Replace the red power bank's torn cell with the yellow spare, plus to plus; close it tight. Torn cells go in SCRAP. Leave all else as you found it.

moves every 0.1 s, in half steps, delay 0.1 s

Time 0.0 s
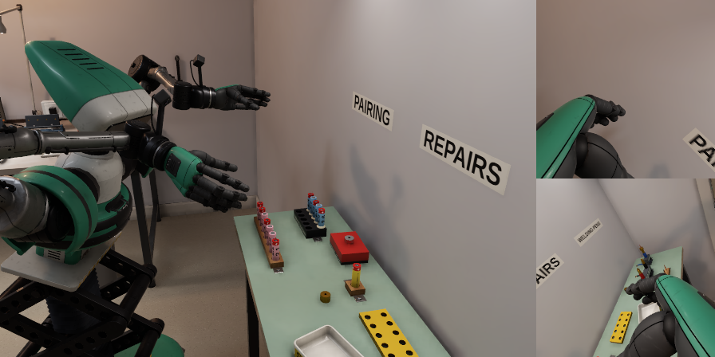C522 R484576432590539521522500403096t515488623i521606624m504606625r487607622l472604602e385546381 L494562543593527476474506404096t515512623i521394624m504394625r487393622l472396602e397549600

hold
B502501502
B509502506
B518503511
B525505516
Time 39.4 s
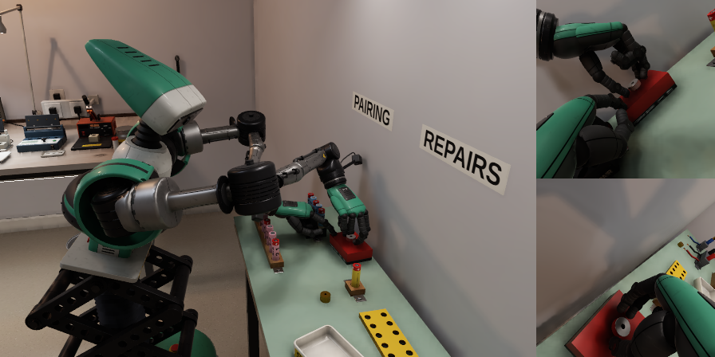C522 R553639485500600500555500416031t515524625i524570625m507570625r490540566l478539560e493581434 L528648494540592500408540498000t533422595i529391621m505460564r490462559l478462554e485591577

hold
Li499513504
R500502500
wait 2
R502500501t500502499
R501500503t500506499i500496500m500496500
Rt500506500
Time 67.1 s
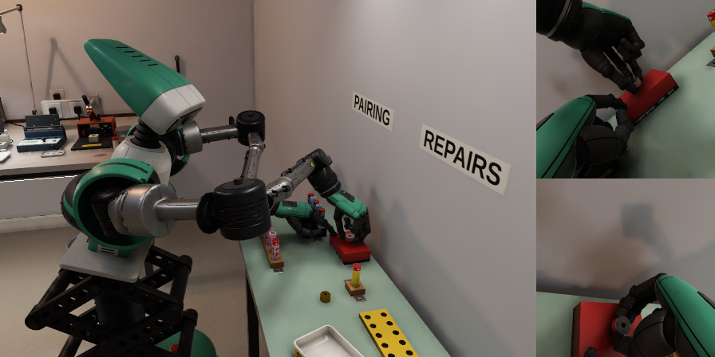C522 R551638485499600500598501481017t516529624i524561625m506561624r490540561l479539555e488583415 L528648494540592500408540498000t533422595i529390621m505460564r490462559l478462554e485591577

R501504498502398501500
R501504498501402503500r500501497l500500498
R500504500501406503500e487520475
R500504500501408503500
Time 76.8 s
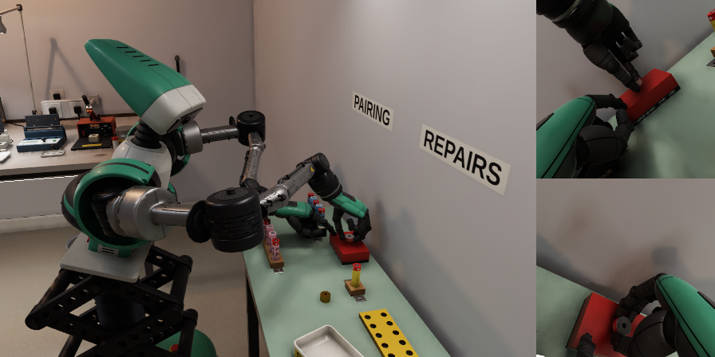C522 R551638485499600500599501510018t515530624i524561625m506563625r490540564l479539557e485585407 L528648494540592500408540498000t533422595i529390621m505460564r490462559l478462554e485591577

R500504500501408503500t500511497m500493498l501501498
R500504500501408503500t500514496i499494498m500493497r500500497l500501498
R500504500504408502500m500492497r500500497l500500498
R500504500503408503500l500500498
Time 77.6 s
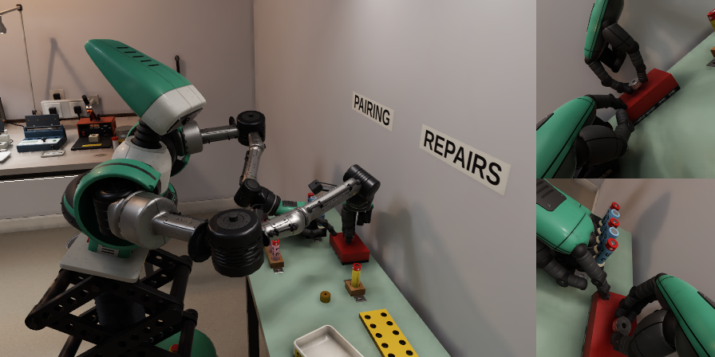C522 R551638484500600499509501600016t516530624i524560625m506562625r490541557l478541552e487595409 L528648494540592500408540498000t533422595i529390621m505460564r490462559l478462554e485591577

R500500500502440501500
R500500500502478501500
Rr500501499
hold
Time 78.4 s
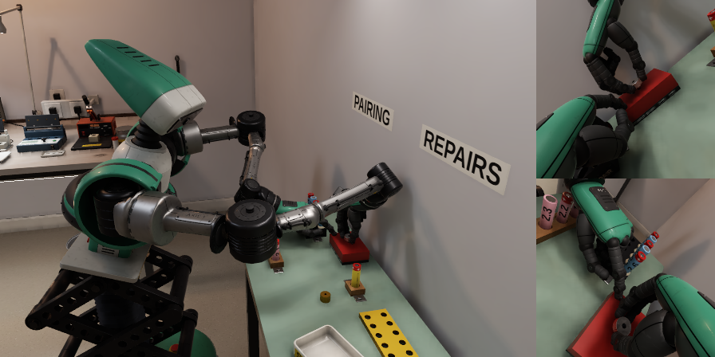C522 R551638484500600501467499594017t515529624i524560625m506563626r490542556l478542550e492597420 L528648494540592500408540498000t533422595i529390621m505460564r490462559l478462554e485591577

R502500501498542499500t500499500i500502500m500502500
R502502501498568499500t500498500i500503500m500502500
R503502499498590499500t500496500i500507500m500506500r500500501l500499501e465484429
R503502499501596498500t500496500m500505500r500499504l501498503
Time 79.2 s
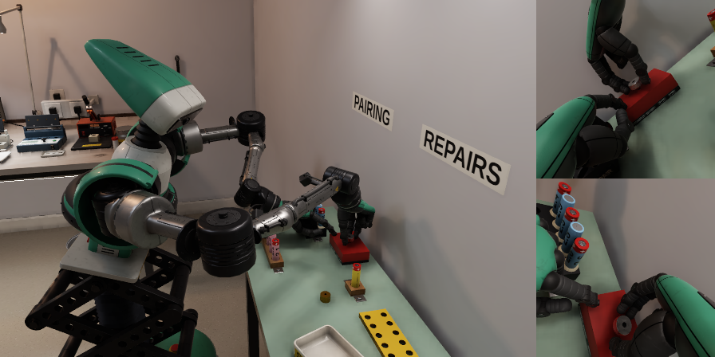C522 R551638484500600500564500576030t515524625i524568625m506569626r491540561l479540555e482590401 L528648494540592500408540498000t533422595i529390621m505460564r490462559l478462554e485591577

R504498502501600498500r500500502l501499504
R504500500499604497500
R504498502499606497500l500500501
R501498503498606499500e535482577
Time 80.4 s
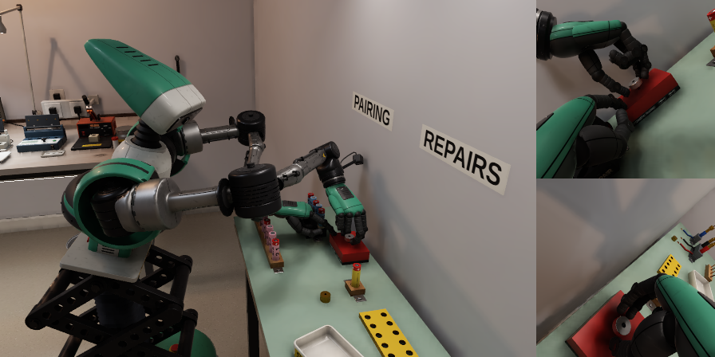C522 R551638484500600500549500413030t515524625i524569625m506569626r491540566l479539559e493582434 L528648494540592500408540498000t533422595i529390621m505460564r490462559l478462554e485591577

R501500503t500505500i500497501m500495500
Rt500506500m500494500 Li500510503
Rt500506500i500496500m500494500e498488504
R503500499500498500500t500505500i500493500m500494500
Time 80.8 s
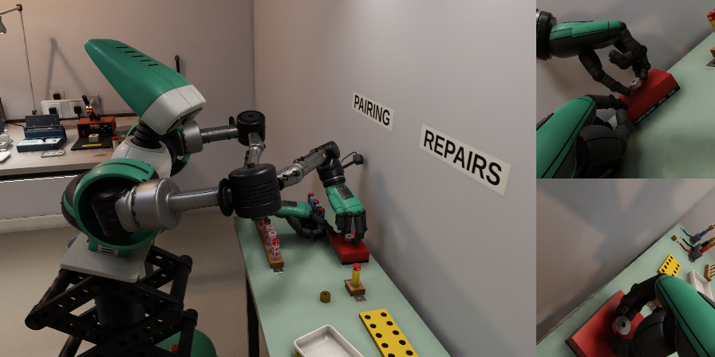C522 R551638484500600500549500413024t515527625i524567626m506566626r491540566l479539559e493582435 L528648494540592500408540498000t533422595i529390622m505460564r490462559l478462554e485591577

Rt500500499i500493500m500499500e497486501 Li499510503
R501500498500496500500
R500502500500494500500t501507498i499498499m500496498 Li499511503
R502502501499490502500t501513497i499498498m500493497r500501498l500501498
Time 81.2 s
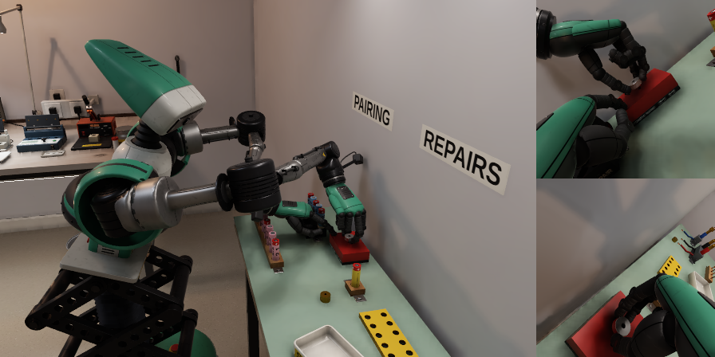C522 R551638484500600500551500414020t515528624i524561626m506564626r491540566l479539559e493579434 L528648494540592500408540498000t533422595i529390621m505460564r490462559l478462554e485591577

R502502501499472502500t501514497i499497498r500500497l501500497
R502500501500436500500t501512498l501501497
R501502498501404503500i499496499m499493498r500500497l501501498
R501502498501392503500t501511497r500500497l501501498
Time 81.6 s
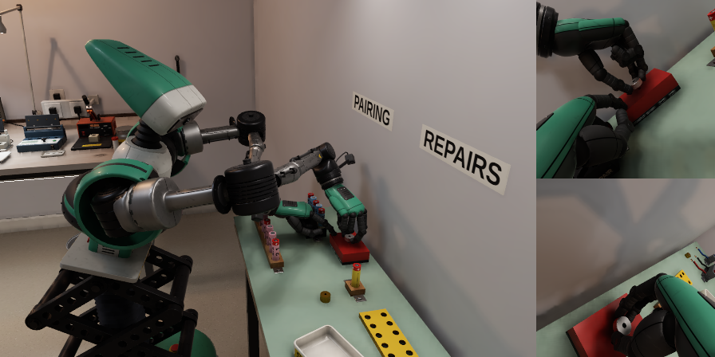C522 R551638485500600500571500430017t515530624i524562625m507563626r491540563l479539557e492579428 L528648494540592499408540498000t533422595i529390621m505460564r490462559l478462554e485591577

R501502498501392503500t501513496i499495498m499492497l500500498
R501504498501392503500t501515495i499494498r499500497l500500498e464514416
R503504499501394503500m500492496l500500498
R501504498501400503500m500492497r500501497l500500498 Li498511503
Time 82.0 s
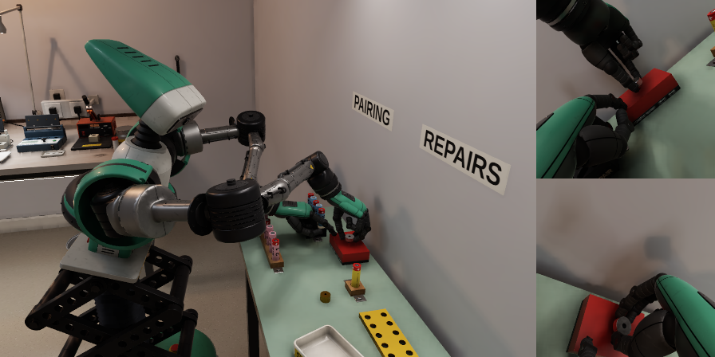C522 R551638485499600500600501504017t515530624i523561625m506562626r491540560l479540554e485581409 L528648494540592500408540498000t533422595i529390621m505460564r490462559l478462554e485591577

R502506496502406501500r500501498l500501498
R501504498503410503500r500501498
R503504499503412503500e504528500
R503504499503408503500e516542518
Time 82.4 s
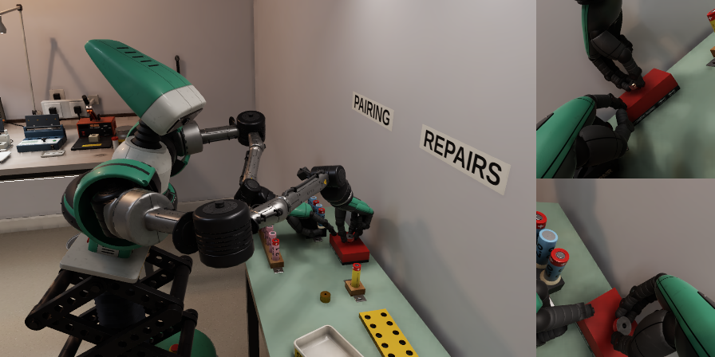C522 R550637484500600499573501569016t515530624i523561625m506562625r490541557l479541552e481587401 L528648494540592500408540498000t533422595i528390621m505460564r490462559l478462554e485591577

R500504500501402503500r500502499l500501499e528558538
R500504500501396503500 Li499511504
R501502498502392505500
R500502500502406505500
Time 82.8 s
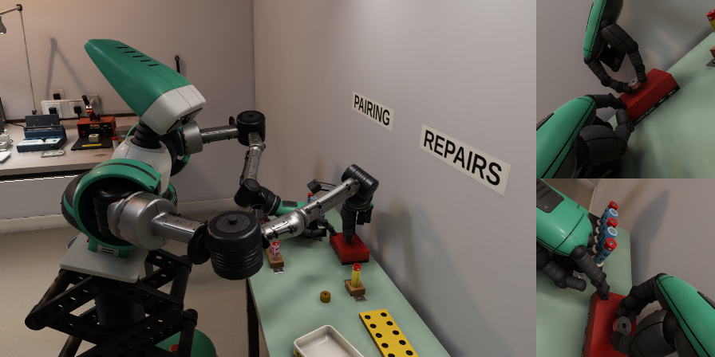C522 R551637484501600499510501600016t516530624i523561625m506562625r490542556l478542551e486596408 L528648494540592500408540498000t533422595i528390621m505460564r490462559l478462554e485591577

R499502502501448503500
hold
hold
Rt499511497i500497499m500494498
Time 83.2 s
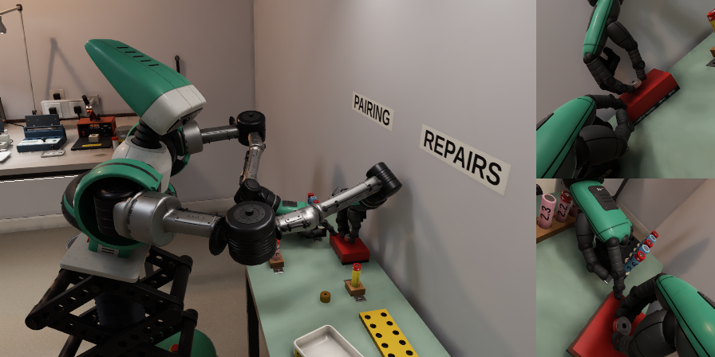C522 R551638483501600500467500594016t515530624i523561625m506562626r490543556l478542551e491598420 L528648494540592500408540498000t533422595i529390621m505460564r490462559l478462554e485591577

R499502502499502502500t499507499i500498500m500496499
R501500503500508500500t500501500i500499500m500499500
R501500503500518500500t501500500i500501500m500501500
R502502501500532500500t501500500i500502500m500502500e488496467
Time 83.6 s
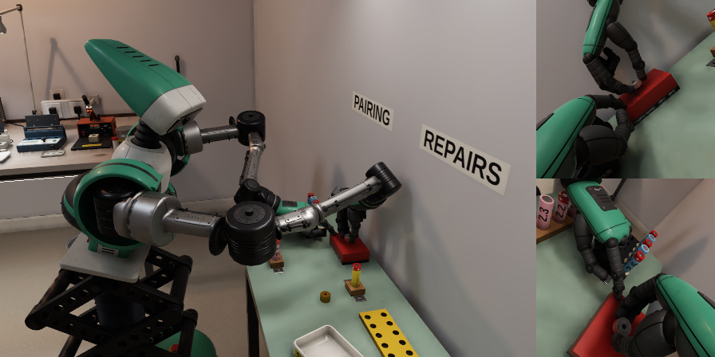C522 R551637484500600500470500595018t514529625i524561625m506562626r490543556l478542551e491598419 L528648494540592500408540498000t533422595i529390621m505460564r490462559l478462554e485591577

R502502501500550500500t501499500i500503500m500503500
R502502501500574500500t500499499i500504500m500503500 Li500511503
R502504501500590500500t500496499i500506500m500505500r500499502l500499502e467484434
R502502501499596497500r500499504l500499503
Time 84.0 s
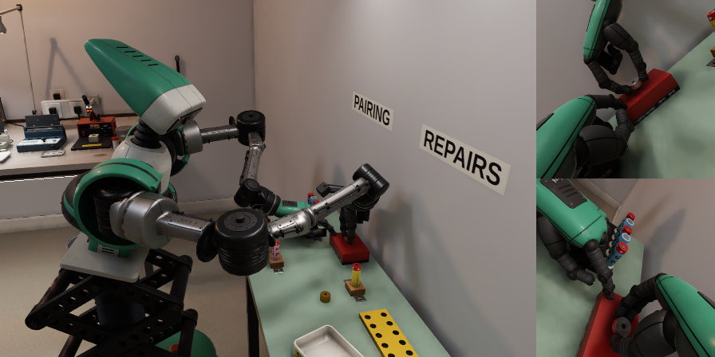C522 R551638484500600500507500600023t515527625i524564625m506565626r490543556l478542551e487597409 L528648494540592500408540498000t533422595i529390621m505460564r490462559l478462554e485591577

R502500501499596497500t500498500r500497505l501498506 Li499511503
R504500502501594498500r500499506l500499503
R504500502503586499500i500501500
R504498500503552499500r500500504l500500502
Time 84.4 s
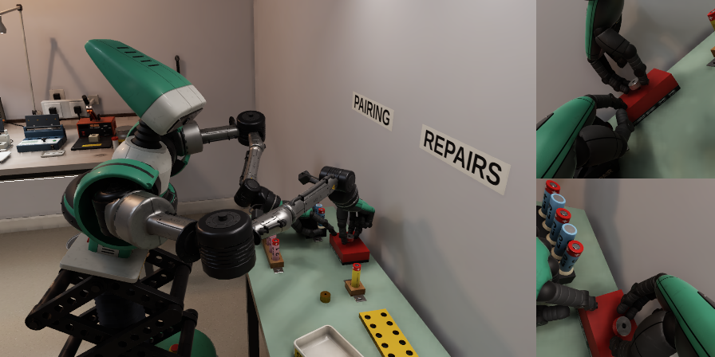C522 R551638484500600499570501571030t515524624i524568625m506569626r490540561l478540556e482591401 L528648494540592500408540498000t533422595i529390621m505460564r490462559l478462554e485591577

R503498499500518500500
hold
Rr500500501l500500502
Rt500503500i500497500m500495499l501499502
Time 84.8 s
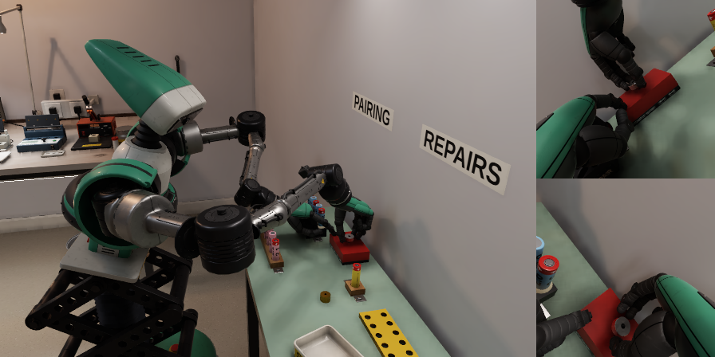C522 R551637484500600500584500553030t515524624i524569625m506569626r490540565l478540558e482589401 L528648494540592500408540498000t533422595i529390621m505460564r490462559l478462554e485591577

R499502502t500504500i500495500m500494499
Rt500504500m500494499
R500502500500498500500t500504500i500495500m500495500
Rt500504500i500495500m500498500
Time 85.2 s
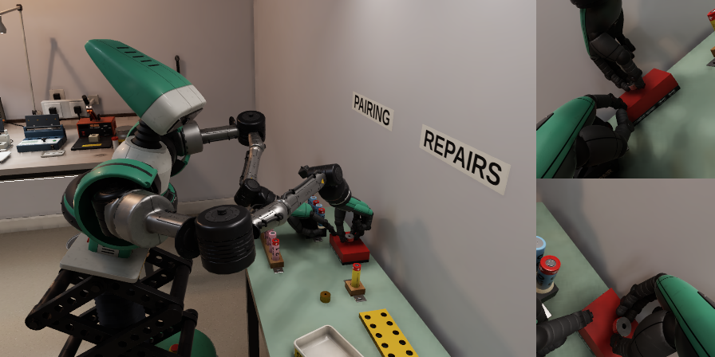C522 R551638485500600500584500554022t515528624i524565625m506564625r491540566l479539560e482589401 L528648494540592500408540498000t533422595i529390621m505460564r490462559l478462554e485591577

R500500500500496500500t500499500i500495500m500501500e501494503 Li498511504
R500502500500494500500i500495500
R502502501500490500500t500501500i500499500m500499500
R503502499499482502500t500507499i499498499m500496499l500500499
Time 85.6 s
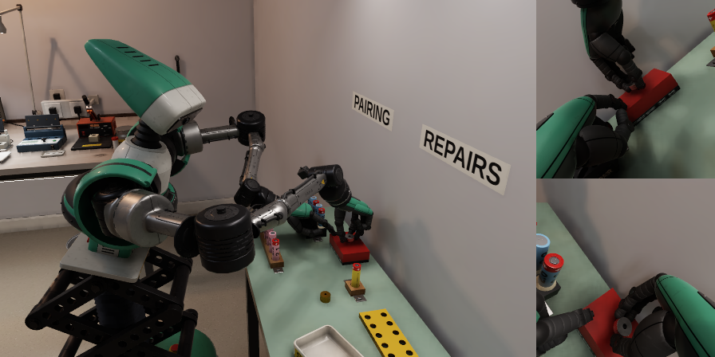C522 R551638485500600500582500557020t515527624i524560626m506564625r491540566l479539560e481589401 L528648494540592500408540498000t533422595i529390621m505460564r490462559l478462554e485591577

R500502500499454502500t501512497i499496498m500494498r500500497l500500497
R498502499501428503500t500510497
R501500498501416503500t500510497
R501500498502414501500i499494498m500495498r500500497l501501498
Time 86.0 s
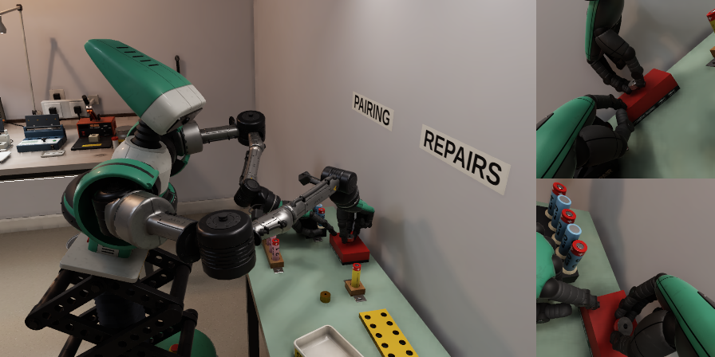C522 R551638484499600500554501584016t518531624i524560625m506563625r491540563l479539557e482592401 L528648494540592500408540498000t533422595i528390621m505460564r490462559l478462554e485591577

R501500498502414501500t496511497i499493498m500494498l501501498e527518544
R501500498502414501500t494512496m500493497r499500497l501501498 Li499512503
R505498498502414501500t493511497i499497499m499492497r499500497l500500498
R505498498500422500500l500500498
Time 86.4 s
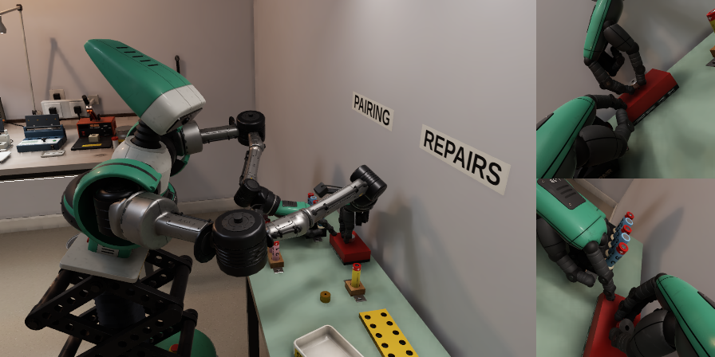C522 R550638484500600501494499600011t520534623i523556624m506563625r490540560l479540555e487597410 L528648494540592500408540498000t533422595i529390621m505460564r490462559l478462554e485591577

R503498497500454500500t492508497m500490496r500501497l500500498
R503498499500484500500
Rt491507497i500498499m500491496l500501498
R503498499t498509497m499492497r500501499
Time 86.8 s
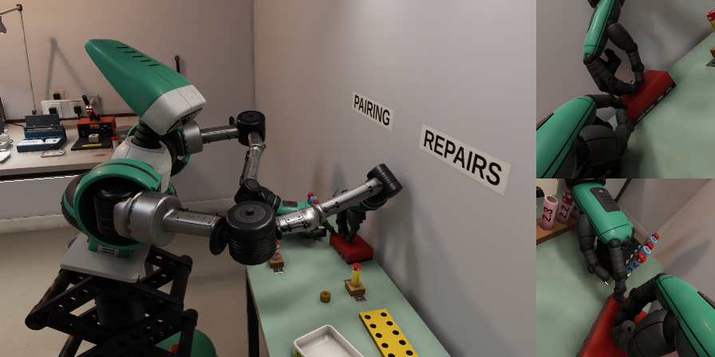C522 R550638484499600502466498594008t518535623i522555623m507563625r490541558l479540552e492598420 L528648494540592500408540498000t533422595i529390621m505460564r490462559l478462554e485591577

Li498512504
hold
R504498500r500501499
R504496500
R504492500 Li497513504
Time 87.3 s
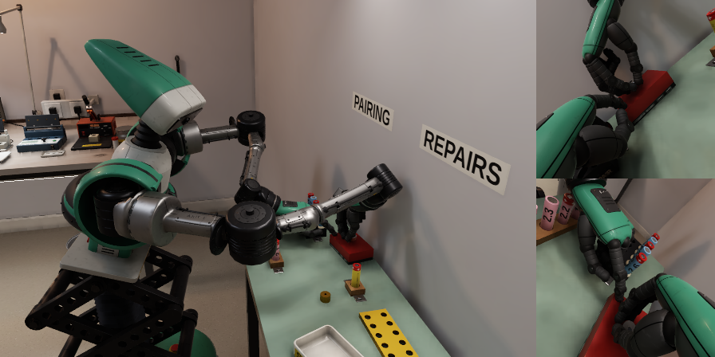C522 R550638484499600502465498594004t519539622i522553623m506563625r490542557l478541551e492598420 L528648494540592500408540498000t533422595i530389621m505460564r490462559l478462554e485591577

R504486500
R504480500 Li497514504
R504470500m500492497r499501500e501478503
R503468499t497502499m500494498
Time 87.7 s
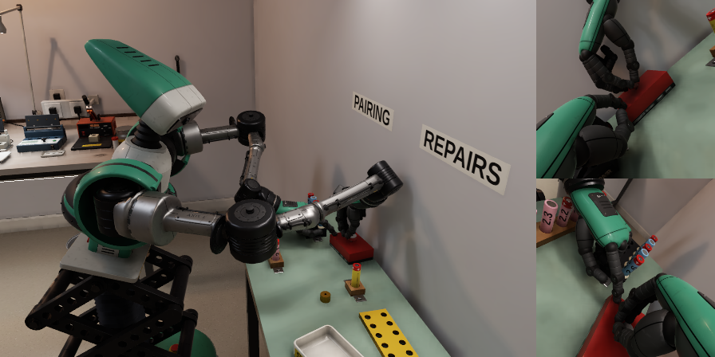C522 R550636484499600502465498594002t519541621i523554623m506561625r490542556l478541551e492597421 L528648494540592500408540498000t533422595i529389621m505460564r490462559l478462554e485591577

R503480499t499503499i500498500m500497499
Rt499503499m500498500
R500500500498500499500t498495504i501501503m501500503r500497510l501498509
R500500500t498495504i501501502 Li497514504
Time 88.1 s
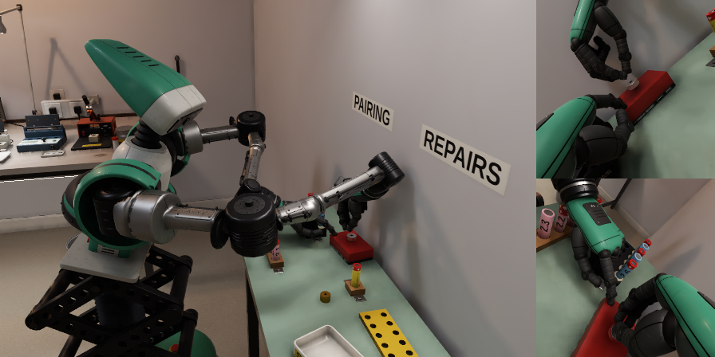C522 R551631484500600501466499594000t517542621i523554623m506555623r490543556l478541551e492594421 L528648494540592500408540498000t533422595i529390621m505460564r490462559l478462554e485591577

Rt499497503i501499501m500499502
R502500501499504502500t500495501i500504500m500504500r500500502l500500502
R502500501500524500500t500491500i500511500m500510500
R504500502498546499500t500486500i500516500m500515500
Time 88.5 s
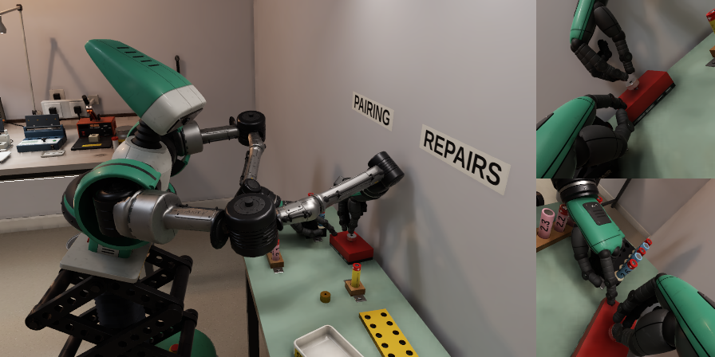C522 R551631484500600500467500594002t515538625i524554625m506555625r490540566l479539560e492594421 L528648494540592500408540498000t533422595i529390621m505460564r490462559l478462554e485591577

R504502502498570499500
R503502503500588500500e464488426
R503500503501596498500 Li498515505
R504500502499596497500
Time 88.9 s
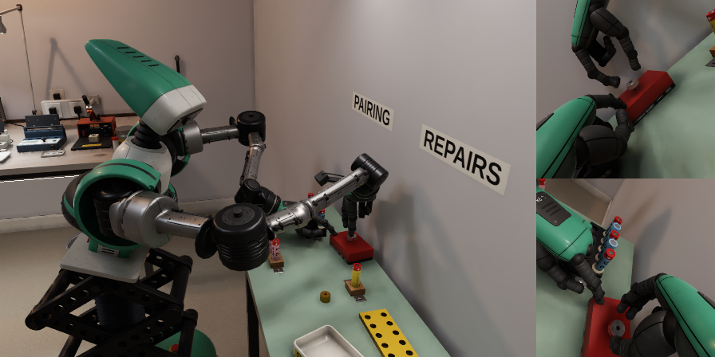C522 R552631484499600499515501599030t515525625i524570625m506570625r490540566l479539560e487593409 L528648494540592499408540498000t533422595i529390621m505460564r490462559l478462554e485591577

R505500504499596497500
R505500504501596498500e489460491 Li498514504
R503498503501596498500 Li498513504
R503498503501596498500
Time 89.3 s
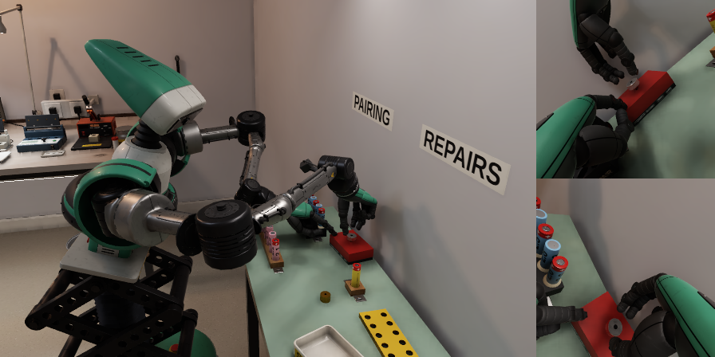C522 R552631485499600500576501565032t515524625i524570625m506570625r490540566l479539560e482586402 L528648494540592500408540498000t533422595i529390622m505460564r490462559l478462554e485591577

R505498504499598497500
R506500502499594497500e526472558
R506508502499572497500 Li498513503
R504516502498550499500
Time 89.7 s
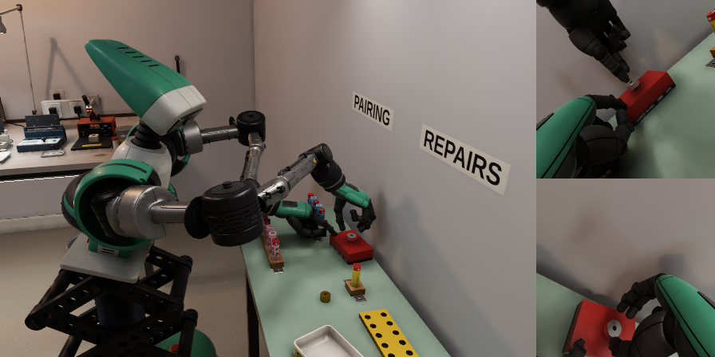C522 R552631486500600501600500500032t515524625i524570625m506570625r490540566l479539560e485580410 L528648494540592500408540498000t533422595i529390622m505460564r490462559l478462554e485591577

R500524500499540502500 Li497513503
R501524498500536500500 Li497514504
R500520500498532499500 Li497514504
R502514501498528499500
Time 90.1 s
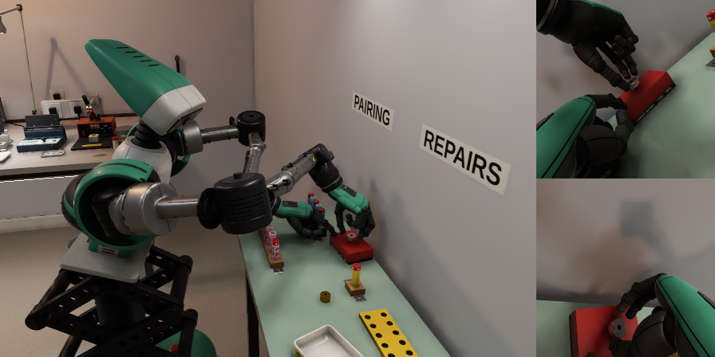C522 R553636485500600501594500467032t515524625i524570625m506570625r490540566l479539560e489580417 L528648494540592500408540498000t533422595i529390621m505460564r490462559l478462554e485591577

R502508501500516500500e506498518
R500502500e501494507
hold
hold
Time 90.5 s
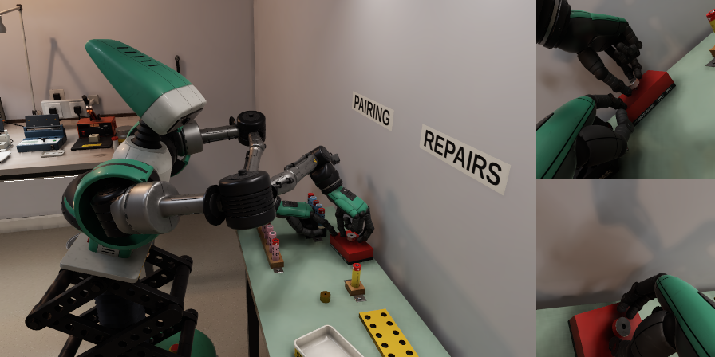C522 R553638485500600500589500455032t515524625i524570625m506570625r490540566l479539560e490580421 L528648494540592500408540498000t533422595i529390621m505460564r490462559l478462554e485591577

Rt500504500i500497500m500497500
Rt500506500i500495500m500495500
R500500500t500506500i500495500m500495500
R500500500500498500500t500505500i500495500m500495500
R500500500500496500500t500500499i500495500m500495500
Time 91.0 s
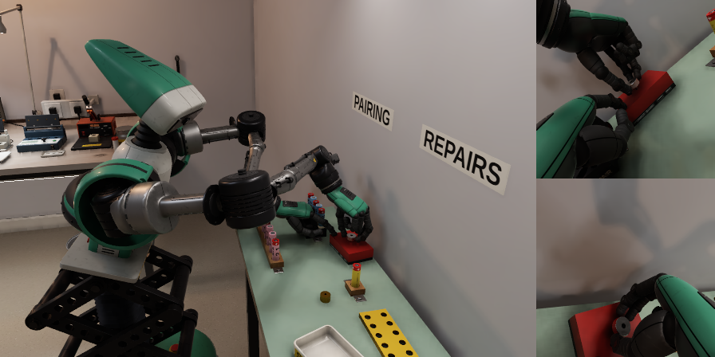C522 R553638486500600500589500455023t515528625i524566625m506566625r490540566l479539560e490580421 L528648494540592500408540498000t533422595i529390621m505460564r490462559l478462554e485591577

R502500501500494500500t500499500i500495500m500495500
R502500501500492500500i500495500m500500499 Li498515504
R500500500499482502500i500494500m500501499
R500502500499452502500t500505499i499498499m500497499
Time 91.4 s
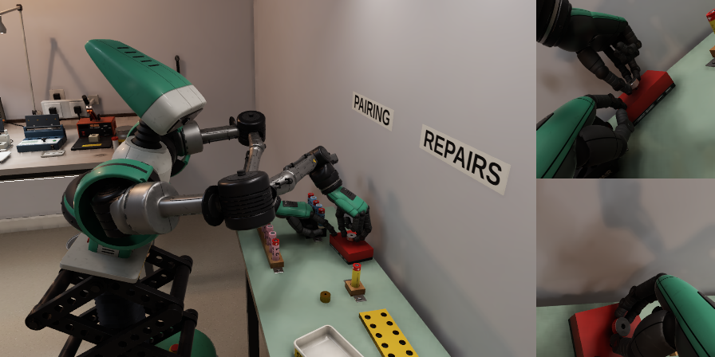C522 R553638485500600500591500459020t515527625i524561626m506563626r490540566l479539560e490580420 L528648494540592500408540498000t533422595i529390621m505460564r490462559l478462554e485591577

R500502500501424503500t500510497i499497498m500493498r500501498l500500498e477508441
R498502499501410503500t501513497m500492498r500500497l501500497
R498500499501406503500t500513496i499496498m500492497
R498500499501406503500t499513496i499495498r500500497l501501497e478524454
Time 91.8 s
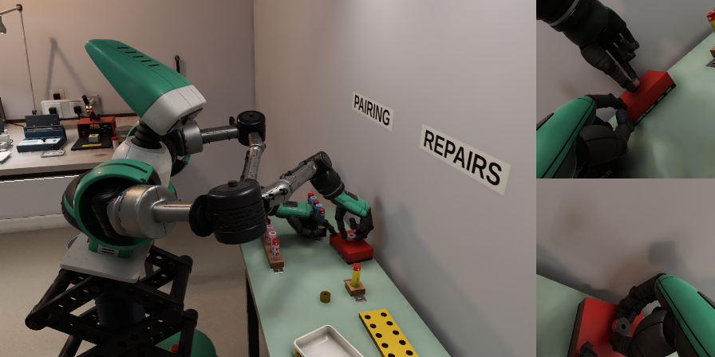C522 R552638486499600500600501507017t517529624i524560625m506562625r490540564l479539558e485582409 L528648494540592500408540498000t533422595i529390621m505460564r490462559l478462554e485591577

R498500499501406503500t496512496i499494498m500492497r500500497
R498500499502406501500t494511497i499493498l500500498 Li497514505
R499500497504406502500t491510497r500500497l500500498
R500500496503406503500t490509497i499496499m500490496l500500498e513530516
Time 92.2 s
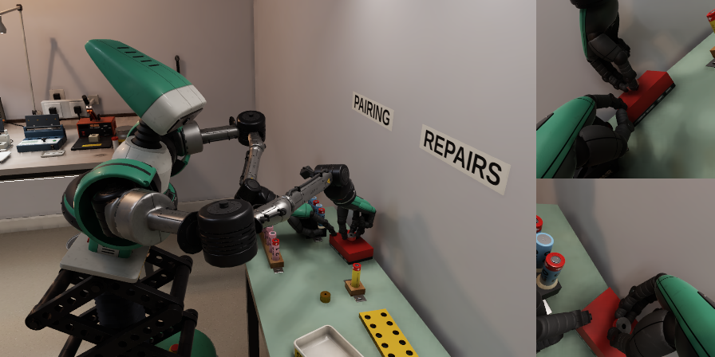C522 R552637486500600499572501570012t522533623i523558624m506562626r490540561l479540555e483588403 L528648494540592499408540498000t533422595i529391621m505460564r490462559l478462554e485591577

R503498493501406503500 Li497513504
R503496493502406501500t494508498m499492497r500501498l500501498 Li497514504
R505496493504410502500t495508498i500498500m499491497
R507492494502440501500
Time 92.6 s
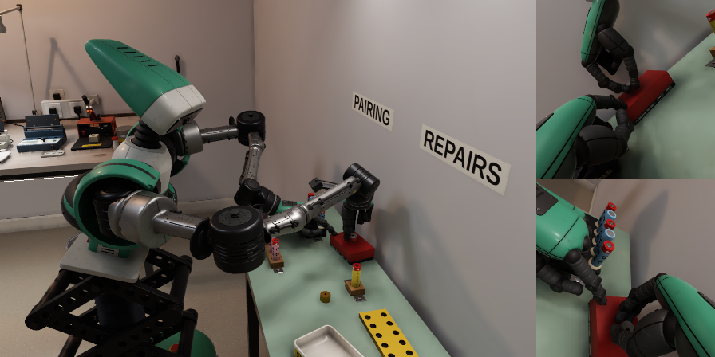C522 R551637485500600499511501599005t522538622i523555623m507561625r490540558l479540553e487595409 L528648494540592499408540498000t533422595i529390622m505460564r490462559l478462554e485591577

R505488498i500497500m500491497r500501499l500501499
R503486497500496500500t494506498m499490496 Li497514503
R505482498
R505476498i499497499m499490496r500501499e502482505
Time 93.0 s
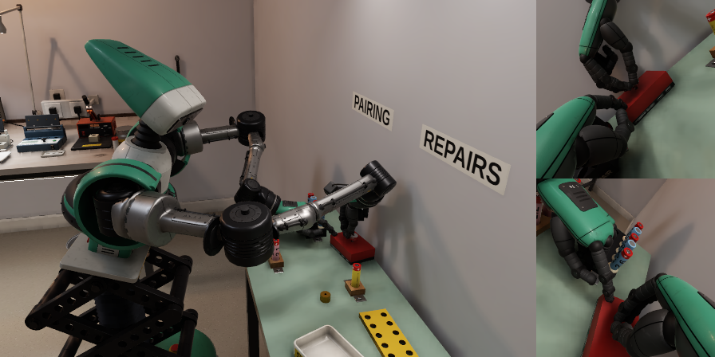C522 R551636485500600500484500599001t521541622i523553624m507560626r490541557l478542551e490596416 L528648494540592499408540498000t533422595i529390622m505460564r490462559l478462554e485591577

R505470498t495503499i500497499m500492497
R500478500t497503499m500496499
R499492502t499505499i500496499m500498500
Rt498496503i500500501m501501503r500498510l501497508 Li497513504
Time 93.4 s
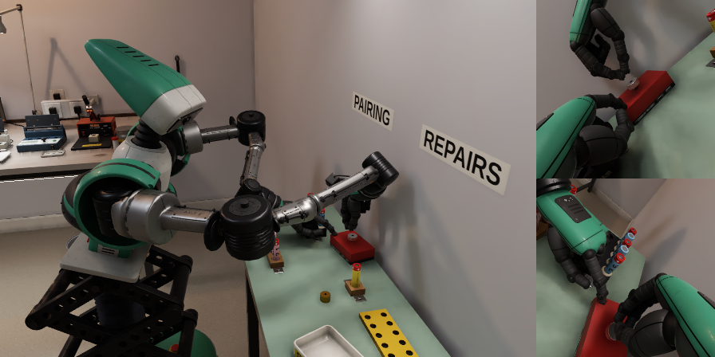C522 R552631484500600500484500599000t517542622i523553624m506551622r490542556l478542551e490593417 L528648494540592500408540498000t533422595i529390621m505460564r490462559l478462554e485591577

Rt498497503i500499501m501500503
Rt498492502i500504501m500508502
R502500501500514500500t499489500i500512500m500513500r500500502
R504500500500530500500t500484500i500517500m500518500r500500501
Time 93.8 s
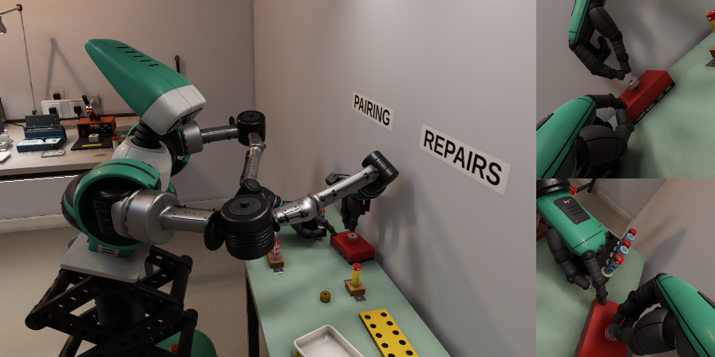C522 R552631484500600500484500599000t515539624i523553625m507553625r490540565l479539559e490593417 L528648494540592500408540498000t533422595i529390621m505460564r490462559l478462554e485591577

R504500500500536500500t500488500
R504502502500538500500
R504502502498554499500e479484461
R504500502498572499500 Li497514504
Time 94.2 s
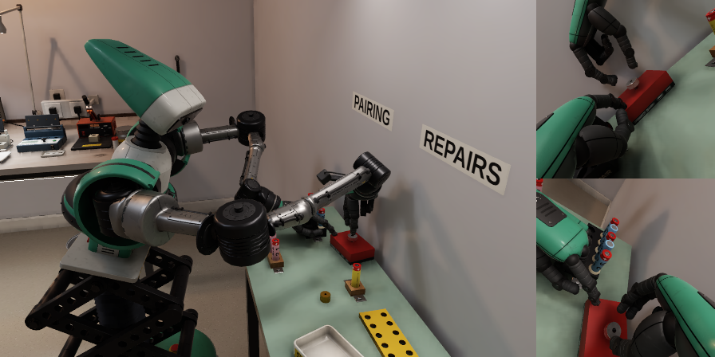C522 R553631485500600500509500600031t515524624i523570625m507570625r490540566l479539559e488592411 L528648494540592500408540498000t533422595i529390621m505460564r490462559l478462554e485591577

R502500501501580498500
R500502500501578498500
R502510501500564500500e485470485
R501518503500548500500
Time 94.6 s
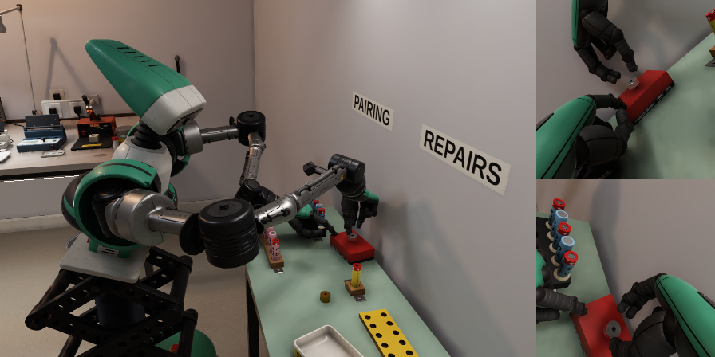C522 R553631485500600500561500580032t515523624i523570625m507570625r490540566l479539559e483587403 L528648494540592500408540498000t533422595i529390621m505460564r490462559l478462554e485591577

R501524503500540500500 Li497515504
R502526501501538498500
R503524499501534498500
R502518501500528500500
